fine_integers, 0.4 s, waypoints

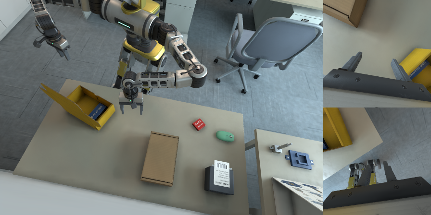R 360 -240 184, 1 0 -100, 0 -100 0, 35. L 427 247 123, 22 13 -97, 50 -86 0, 84. Base. Camera 727 512 916, -45 -16 -88, -49 87 9
35989,-24036,18405,-31403,-4,-84,3494,42735,24692,12257,-29463,-7984,-3856,8374,0,0,0

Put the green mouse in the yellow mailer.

35977,-24045,18393,-31412,-4,-78,3494,37680,38271,12138,-27191,-12842,-3548,8374,7,0,0
